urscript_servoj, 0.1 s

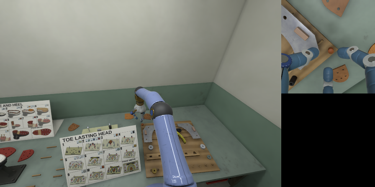R joints 4 59 15 54 -13 70 -1, 670 34 131, -3 0 -100, 98 18 -3, 36, tips 0 -26 147, 23 13 147, -23 13 147. Torso joints 584. Base. Camera 28 136 808, 82 -14 -56, -16 -99 0
servoj([0.0618, 1.0291, 0.2621, 0.9420, -0.2317, 1.2275, -0.0188])
rq_move(190)
set_thumb([0.000, -0.026, 0.147])
set_index([0.023, 0.013, 0.147])
set_middle([-0.023, 0.013, 0.147])
set_torso([0.584])
set_base([0.000, 0.000, 0.0000])

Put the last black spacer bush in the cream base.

servoj([0.1580, 1.0220, 0.2733, 0.9577, -0.2492, 1.2150, -0.1958])
rq_move(189)
